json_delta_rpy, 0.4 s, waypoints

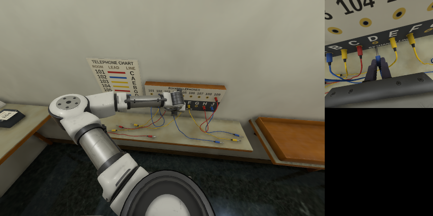R 731 -16 183, 53 0 -85, 0 -100 1, 13. Base. Camera 250 8 689, 70 7 -71, 10 -99 0

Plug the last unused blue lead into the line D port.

{"arm": {"position": {"x": 17.2, "y": -0.2, "z": -0.4}, "grip": 0.00}, "base": {"forward": 0.1, "left": 0.0, "turn_left": 0.0}}
